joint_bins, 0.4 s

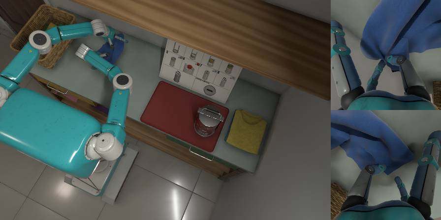R joints 86 3 -71 65 60 -84 -89, 511 93 41, 33 1 -94, -92 23 -32, 35, tips 0 -9 124, 95 0 109, 0 40 123, -95 0 109. L joints 96 21 -99 47 -90 56 -129, 686 91 68, 44 0 -90, -90 0 -44, 0, tips 0 6 122, 96 0 108, 0 -8 122, -96 0 109. Torso joints 380. Base. Camera -44 -583 1330, 31 14 -94, 40 -92 0

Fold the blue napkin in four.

125 130 136 128 132 119 153 72 128 128 128 128 128 128 128 128 128 128 128 128 128 128 128 128 128 128 128 0 128 128 128 128 128 128 128 128 128 128 128 128 128 128 128 128
